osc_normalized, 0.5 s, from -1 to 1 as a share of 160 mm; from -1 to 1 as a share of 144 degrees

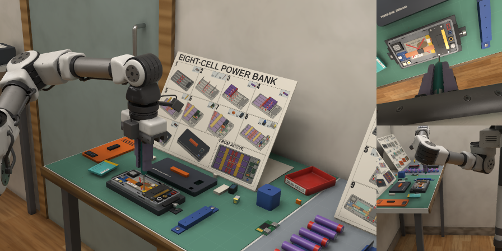R 590 -26 959, 0 0 -100, 18 -98 0, 14. Base. Camera 132 -912 1466, 51 77 -38, 84 -53 3

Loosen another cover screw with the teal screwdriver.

[0.005, -0.003, -0.052, 0.000, 0.000, -0.009, 1.00, 0.000, 0.000, 0.000]
